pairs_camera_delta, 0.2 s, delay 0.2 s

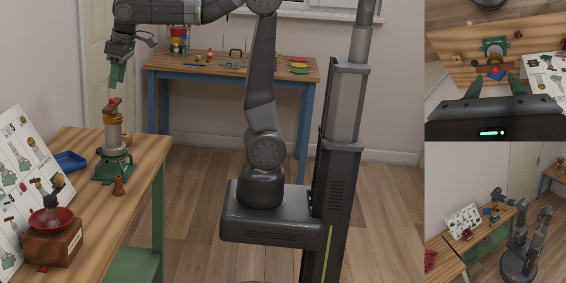R -281 -177 1496, -22 88 41, -16 38 -91, 56. Base. Camera 737, 5 -92 -39

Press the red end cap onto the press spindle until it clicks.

position x=+18 y=-25 z=-13 rotation rx=+1.1 ry=-4.1 rz=+9.7 grip=+4 | base forward=+0 left=+0 turn_left=+0.0
